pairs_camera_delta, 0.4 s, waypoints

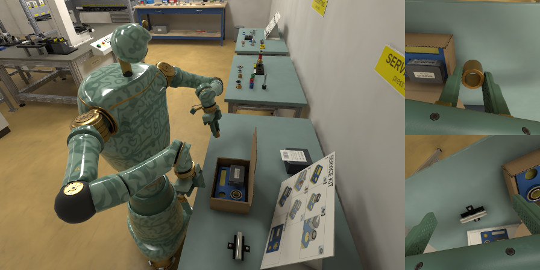R -24 224 785, 24 81 54, 38 -59 72, 110. L 68 -18 1089, 26 81 52, 38 -58 72, 29. Base. Camera 853, -4 -78 -62

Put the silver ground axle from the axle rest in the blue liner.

R: position x=+0 y=+0 z=+0 | L: position x=+0 y=+0 z=+0 grip=-29 | base forward=+7 left=-69 turn_left=+9.7
